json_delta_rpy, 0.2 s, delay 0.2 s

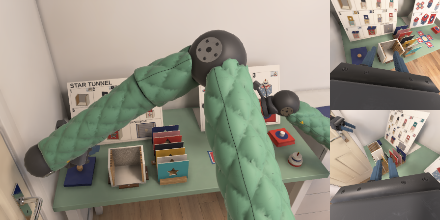R 767 54 1102, 41 82 -40, 89 -45 -1, 18. L 749 535 1072, 68 -48 -55, -58 -82 -1, 48. Base. Camera 69 445 1719, 77 -19 -61, -24 -97 0

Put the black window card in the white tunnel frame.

{"right": {"position": {"x": 19.4, "y": 37.2, "z": -24.8}, "rotation": {"roll": -2.0, "pitch": 0.4, "yaw": 4.8}}, "left": {"position": {"x": -0.3, "y": -0.2, "z": 0.3}}}
